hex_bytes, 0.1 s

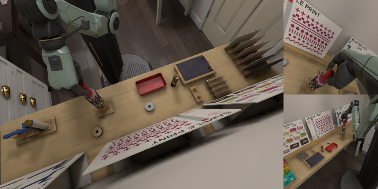R -237 466 209, 0 100 0, 10 0 -100, 7, tips 9 37 149, 30 72 150, 8 53 85, -13 49 76. Base. Camera 740, -4 93 36, 100 4 0

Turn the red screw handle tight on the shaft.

800800800800800800FFF8118007FE7EB801805800800800800800800800800800
